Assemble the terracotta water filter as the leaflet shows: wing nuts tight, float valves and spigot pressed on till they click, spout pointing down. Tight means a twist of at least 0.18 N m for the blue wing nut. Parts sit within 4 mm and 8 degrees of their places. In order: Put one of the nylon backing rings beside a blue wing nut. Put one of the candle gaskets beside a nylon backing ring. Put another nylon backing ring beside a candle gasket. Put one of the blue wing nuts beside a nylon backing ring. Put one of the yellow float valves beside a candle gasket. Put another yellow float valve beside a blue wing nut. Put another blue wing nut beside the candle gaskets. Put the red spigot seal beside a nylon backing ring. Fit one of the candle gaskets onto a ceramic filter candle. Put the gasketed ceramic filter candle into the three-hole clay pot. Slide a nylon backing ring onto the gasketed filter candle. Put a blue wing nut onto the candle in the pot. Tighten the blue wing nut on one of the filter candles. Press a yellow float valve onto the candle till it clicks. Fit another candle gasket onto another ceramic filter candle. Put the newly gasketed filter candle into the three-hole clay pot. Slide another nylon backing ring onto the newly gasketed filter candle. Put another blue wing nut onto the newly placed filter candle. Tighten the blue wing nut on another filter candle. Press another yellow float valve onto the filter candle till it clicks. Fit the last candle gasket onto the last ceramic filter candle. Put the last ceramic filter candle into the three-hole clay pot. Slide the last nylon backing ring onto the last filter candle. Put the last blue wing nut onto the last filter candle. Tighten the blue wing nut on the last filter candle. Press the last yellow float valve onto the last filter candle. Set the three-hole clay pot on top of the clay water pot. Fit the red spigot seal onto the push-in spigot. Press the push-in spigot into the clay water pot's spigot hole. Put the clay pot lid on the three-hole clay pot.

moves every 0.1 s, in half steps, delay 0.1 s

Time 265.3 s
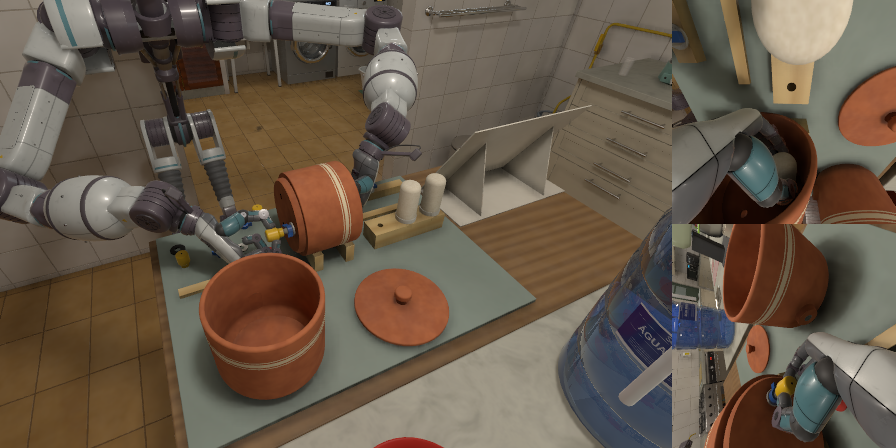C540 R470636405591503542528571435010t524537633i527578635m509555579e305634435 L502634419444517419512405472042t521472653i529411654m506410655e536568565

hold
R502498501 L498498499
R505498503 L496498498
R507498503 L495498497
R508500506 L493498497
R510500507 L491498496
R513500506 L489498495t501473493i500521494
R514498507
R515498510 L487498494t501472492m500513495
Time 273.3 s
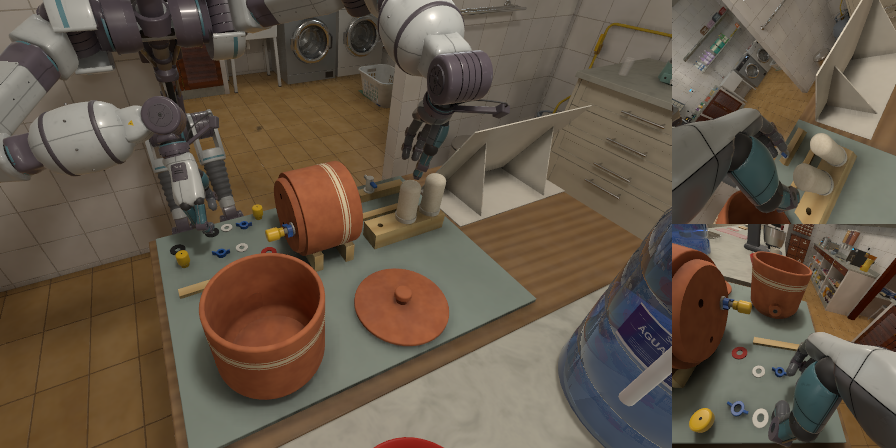C540 R426644428518598513513511401028t524524633i525592635m509554593e301601418 L548609438482598498498498400064t521484653i530400655m506400655e514530512

R481522526482492525500 L502510501
R487534518488494516500 L500500500501500498500
R494536508e513508502
R497526501e504504502
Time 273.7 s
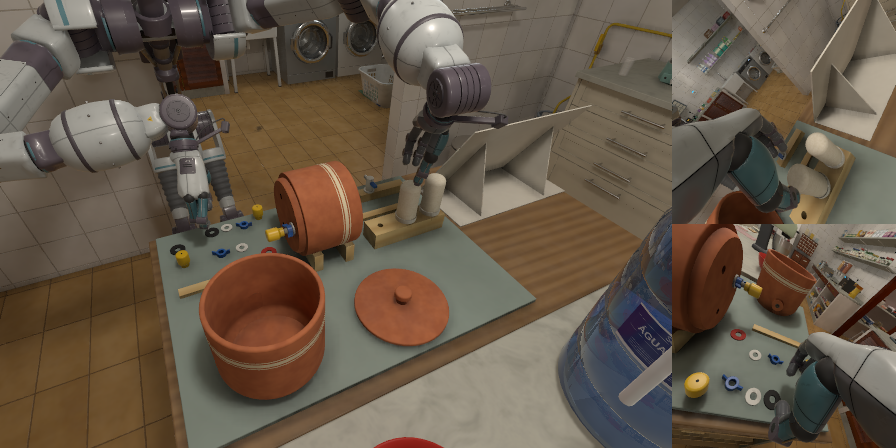C540 R421649433502600500518500402028t524524633i525592635m509554593e308601417 L548613438483599500498500400064t521484653i530400655m506400655e514532510

hold
hold
L499500502
hold
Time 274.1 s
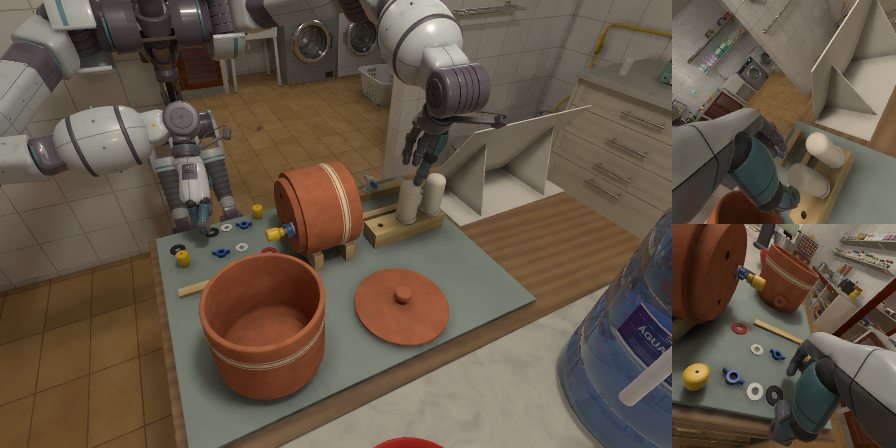C540 R420652433501600500518500402028t524524633i525592635m509554593e308601417 L548613438483599500498500400064t521484653i530400655m506400655e513532510

R500504500
R501510498
R501514498
R502512501
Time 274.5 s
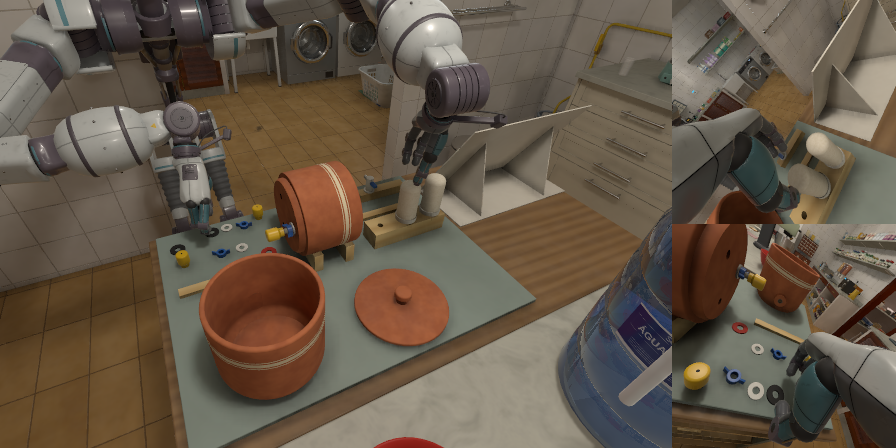C540 R420653433501600500518500402028t524524633i525592635m509554593e308602417 L548613438483599500498500400064t521484653i530400655m506400655e513532510

R502512501
R502512501
R500512500499500502500
R500510500
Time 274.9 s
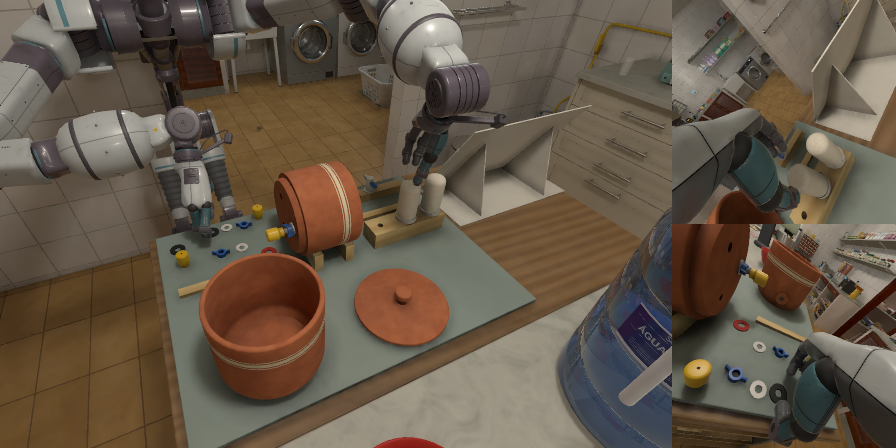C540 R421655433501600500518500402028t524524633i525592635m509554593e308603417 L548613438483599500498500400064t521484653i530400655m506400655e513532510

R501510498500500500500
R501510498
R500510500
R500510500
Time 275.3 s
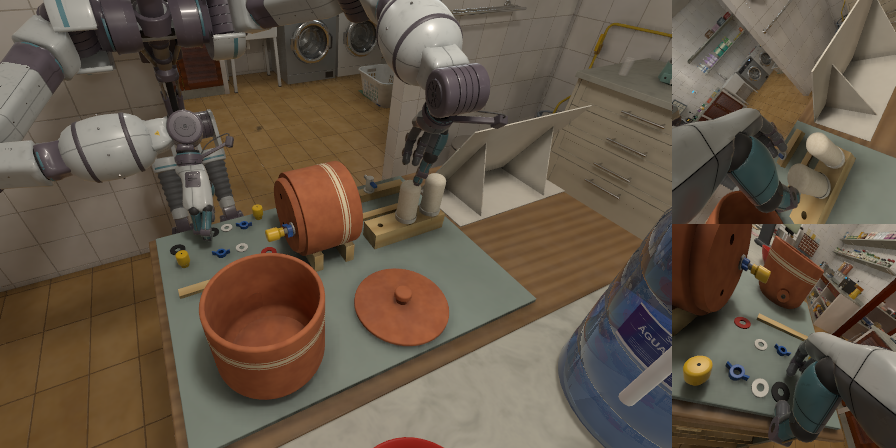C540 R421658433500600500518500402028t524524633i525592635m509554593e308604418 L548613438483599500498500400064t521484653i530400655m506400655e513532510

R500510500
R500510500
R499508502
R500506500
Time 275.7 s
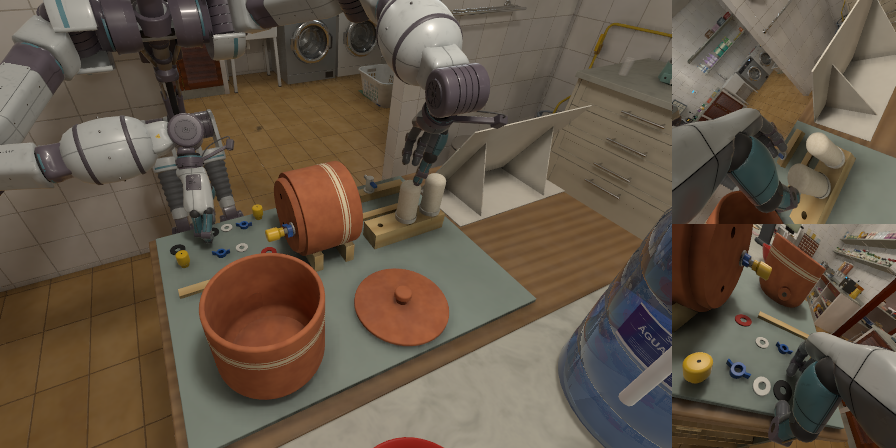C540 R421660433500600500518500402028t524524633i525592635m509554593e308605418 L548613438483599500498500400064t521484653i530400655m506400655e513532510

R500504500
R500504500
R500504500
R500506500
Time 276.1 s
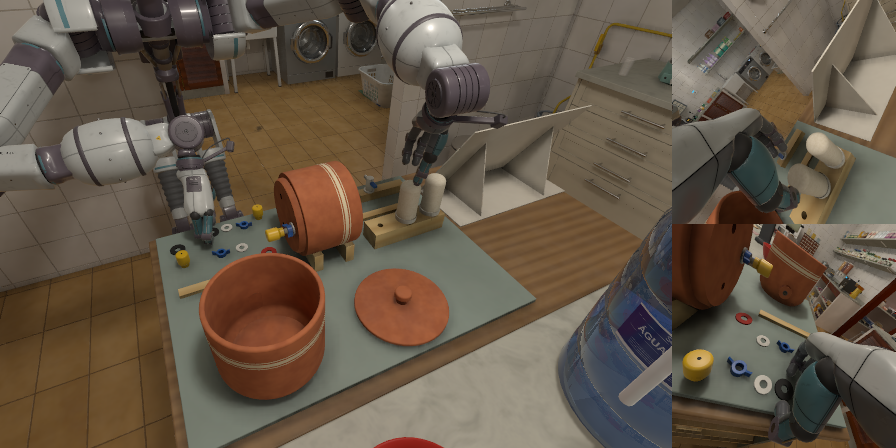C540 R421661433500600500518500402028t524524633i525592635m509554593e307606419 L548613438483599500498500400064t521484653i530400655m506400655e513532510

R500506500
R500500500
Ri499500501
hold
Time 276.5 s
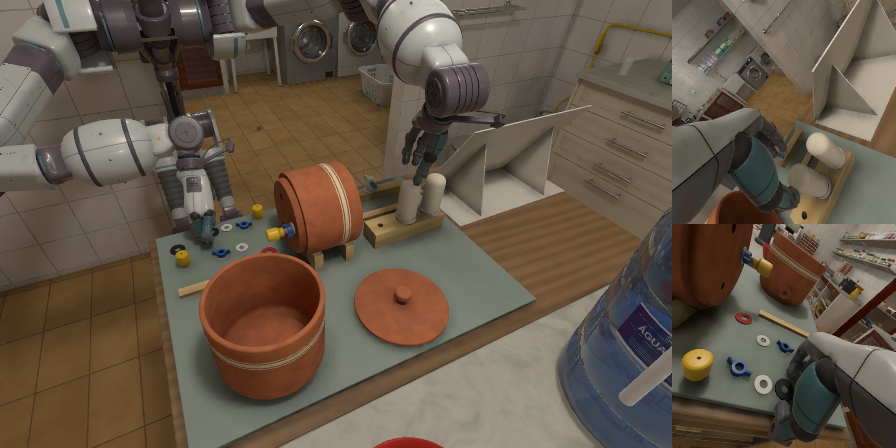C540 R421661433500600500518500402028t524524633i525592635m509554593e307606419 L548613438483599500498500400064t521484653i530400655m506400655e513532510

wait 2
Ri499501500
Rt500502500i500498500
Rt500505500i500495500
hold
Rt500504500i501495500
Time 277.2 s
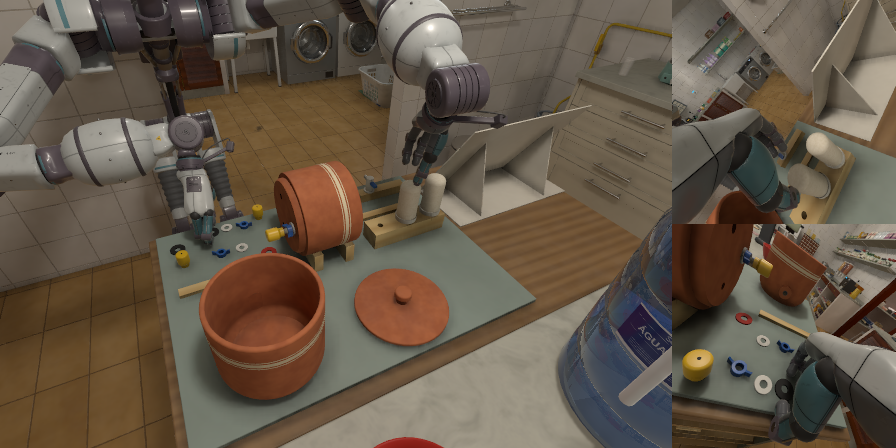C540 R421661433500600500518500402026t524526633i525590635m509554593e307606419 L548613438483599500498500400064t521484653i530400655m506400655e513532510

Rt500503500i501495500
Ri501495500
Rt500502500i500495500
Rt500502500i500496500
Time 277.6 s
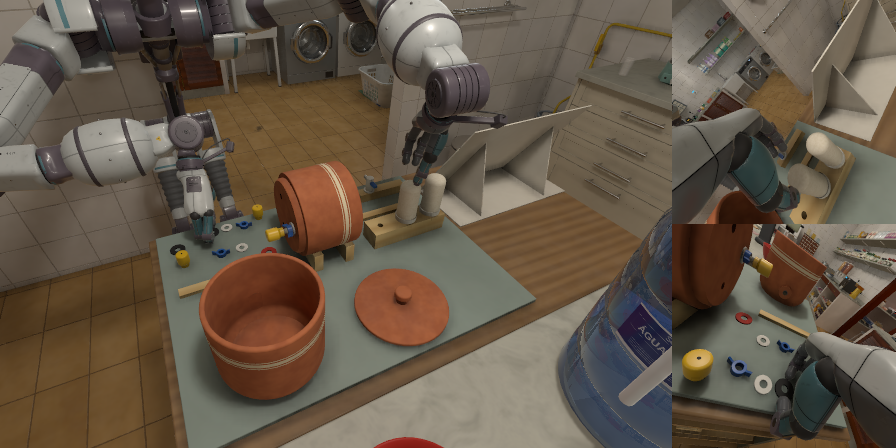C540 R421661433500600500518500402018t524531633i526584635m509554593e307606419 L548613438483599500498500400064t521484653i530400655m506400655e513532510

Rt500503500i500496500
Rt500500499i500499500
Rt500502499i500498499m500500497
R500502500m500499496
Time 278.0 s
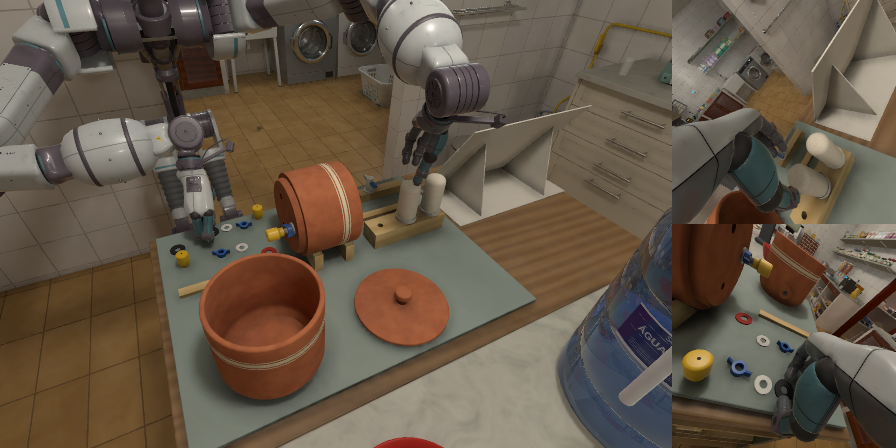C540 R421661433500600500518500402016t524532633i526581635m509554593e307606419 L548613438483599500498500400064t521484653i530400655m506400655e513532510

Rt500504499i500496499
R500502500t500503499i501496499m500500496
Rm500500496
Rm500500496
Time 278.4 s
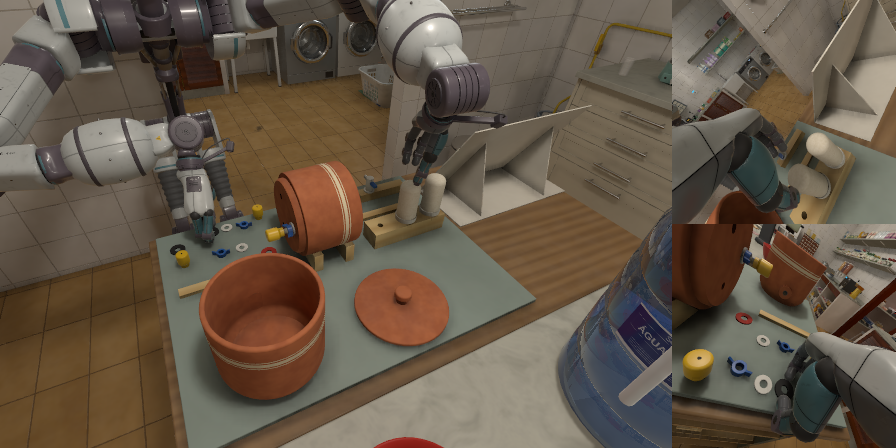C540 R421661433500600500518500402015t524532634i526582635m509554588e307606419 L548612438483599500498500400064t521484653i530400655m506400655e513532510

Rm500500496
hold
Rm500501497
hold
hold
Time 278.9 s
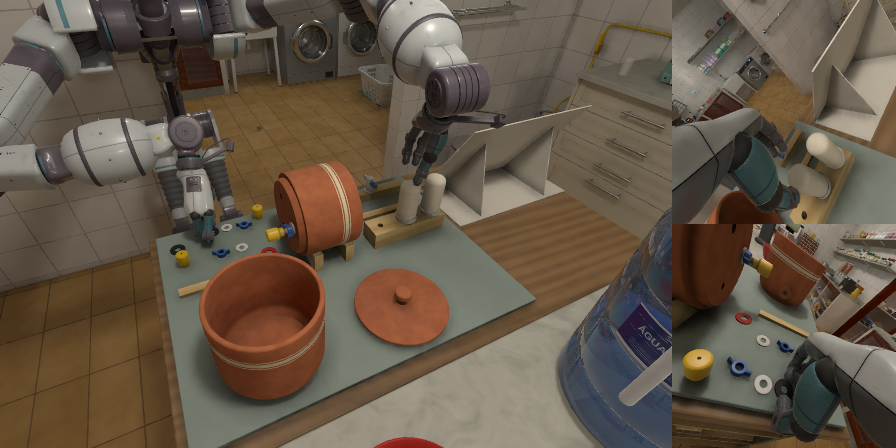C540 R421661433500600500518500402015t524533634i526582635m509554583e307606419 L548613438483599500498500400064t521484653i530400655m506400655e513532510

Rm500501498 L503514495
L502528490
L503538488
L502536490
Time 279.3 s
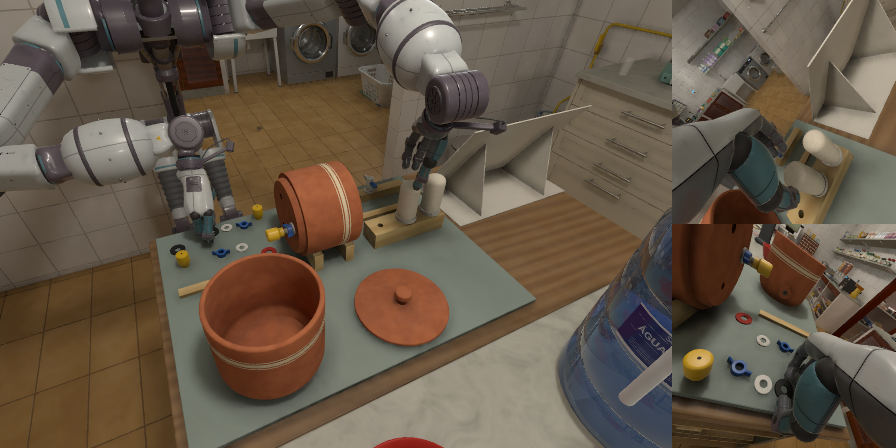C540 R421661433500600500518500402016t524533634i526582635m509555580e307606419 L548616437483599500498500400064t521484653i530400655m506400655e513534509

L502536496
L501532498
L502530501
L500526500
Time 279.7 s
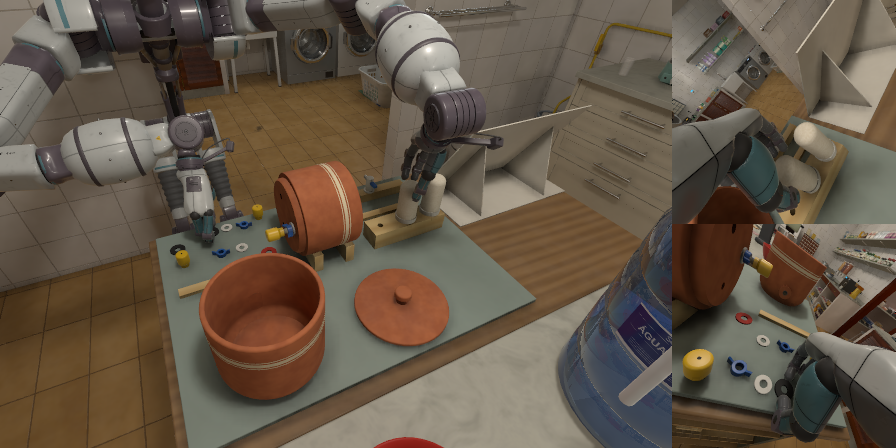C540 R421661433500600500518500402016t524533634i526582635m509555580e307606419 L549623436483599500498500400064t521484653i530400655m506400655e513539507

L500516500
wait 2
Lt500497500i500502500m500502500
Lt500493500i500505500m500505500
L501502498t500490500i500509500m500509500
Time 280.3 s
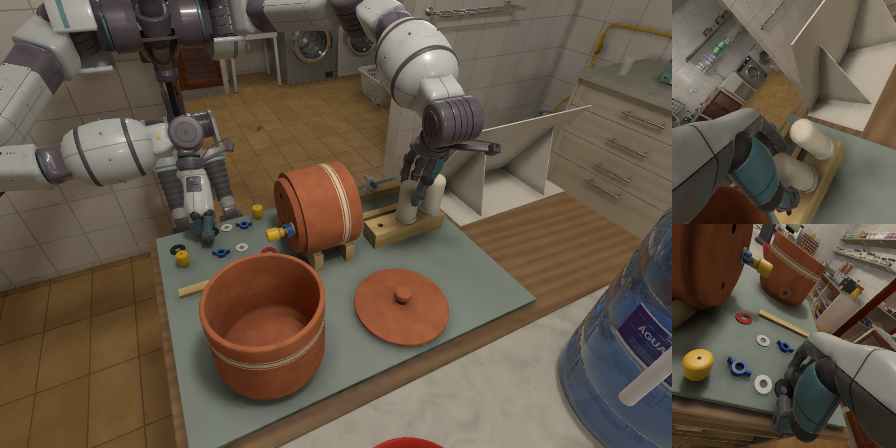C540 R421661433500600500518500402016t524533634i526582635m509555580e307606419 L549626436483599500498500400063t521484653i530400655m506400655e513541507

Lt500488500i500511500m500511500
Lt500499500i500503500m500503500
Lt500495499i500503499m500501499
Lt501483496i500510498m500504498
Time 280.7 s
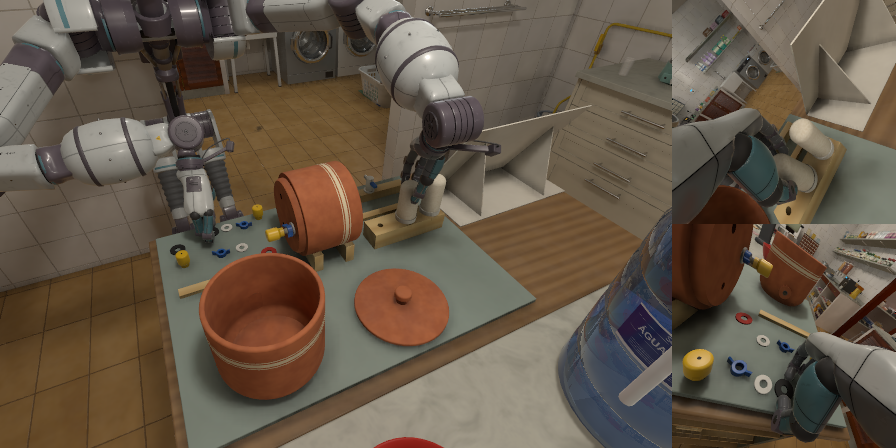C540 R421661433500600500518500402016t524533634i526582635m509555580e307606419 L549626436483599500498500400045t522474653i530410655m506409655e513541507

Lt503470492i500518495m501509497
Lt503471492i500519495m501510497
Lt503470492i499522495m501514497
hold
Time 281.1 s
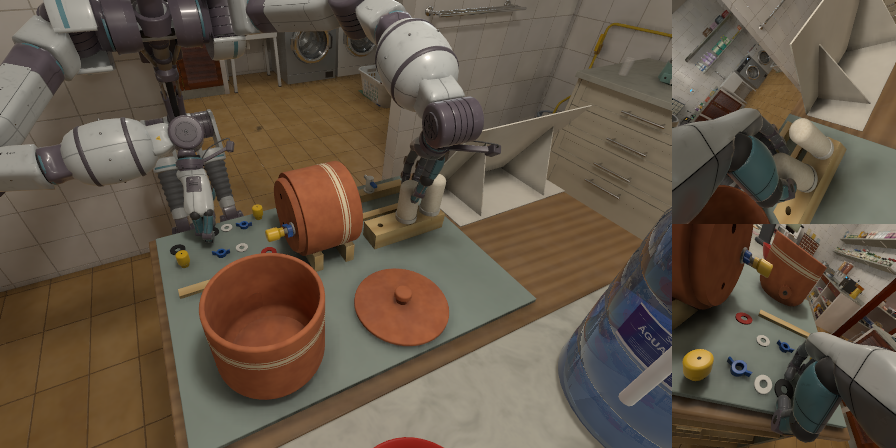C540 R421661433500600500518500402016t524533634i526582635m509555580e307606419 L549626436483599500498500400041t522471652i531411654m506409654e513541507

Lt503469491i499521495
hold
Lt503470492i499519495m500511497
Re504480491 Lt503472492i499518495
Re510458485 Li499517496e496494498
